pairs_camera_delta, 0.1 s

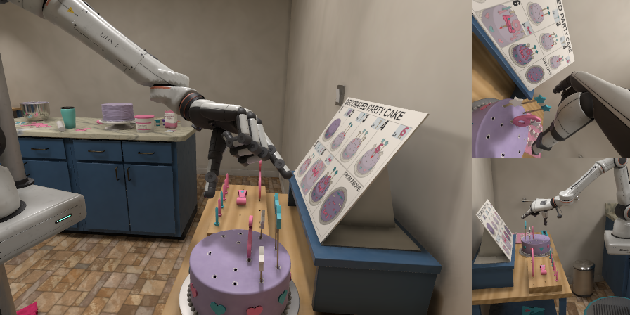R 22 46 545, 18 92 -35, 95 -26 -19, 97, tips 21 -15 176, 22 147 177, 9 60 109, -14 58 94, -31 55 85. Camera 1306, 2 -96 -28

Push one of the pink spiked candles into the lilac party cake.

grip=+1 thumb thumb_x=+0 thumb_y=+0 thumb_z=+0 index index_x=-1 index_y=-1 index_z=+0 middle middle_x=+0 middle_y=+2 middle_z=-3 ring ring_x=+0 ring_y=+0 ring_z=+0 little little_x=+0 little_y=+0 little_z=+0
